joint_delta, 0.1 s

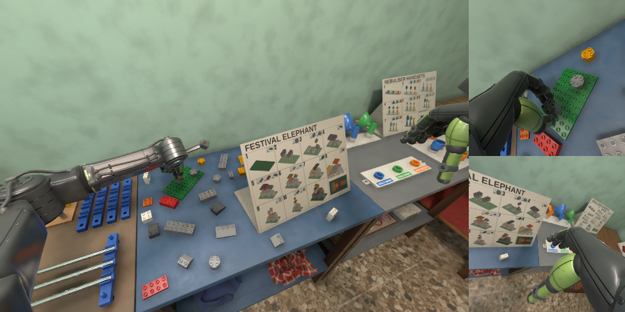R joints 91 67 -55 114 -102 96 -138, 451 -308 356, -1 0 -100, 100 1 -1, 96, tips 15 -12 123, 21 106 124, 4 106 125, -13 107 122, -28 104 102. L joints 68 47 -78 93 38 -85 90, 564 304 74, -1 -1 -100, -75 -67 1, 25, tips 15 -27 124, 24 -68 126, 7 -67 125, -10 -42 56, -22 -41 51. Torso joints 400. Base. Camera 106 14 598, 75 13 -65, 17 -99 0

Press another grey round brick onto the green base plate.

L497461505411487493526485t501486496i499507499m500505498r500498499l500500500 B500500500
